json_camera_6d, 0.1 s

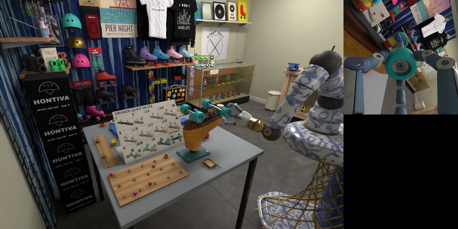R 300 -9 981, -53 -34 78, 74 -64 22, 52, tips 0 -33 147, 29 17 147, -30 17 146. Base. Camera 1424, 0 -92 -40
{"arm": {"position": [0.300, -0.009, 0.981], "rotation": [-0.421, -0.691, -0.588, 0.739, -0.637, 0.219], "gripper": 0.052, "thumb": [0.000, -0.033, 0.147], "index": [0.029, 0.017, 0.147], "middle": [-0.030, 0.017, 0.146]}, "base": [0.000, 0.000, 0.000]}

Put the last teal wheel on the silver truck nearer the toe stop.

{"arm": {"position": [0.299, -0.009, 0.986], "rotation": [-0.420, -0.691, -0.588, 0.739, -0.637, 0.220], "gripper": 0.037, "thumb": [0.000, -0.019, 0.142], "index": [0.012, 0.007, 0.140], "middle": [-0.013, 0.007, 0.140]}, "base": [0.000, 0.000, 0.000]}
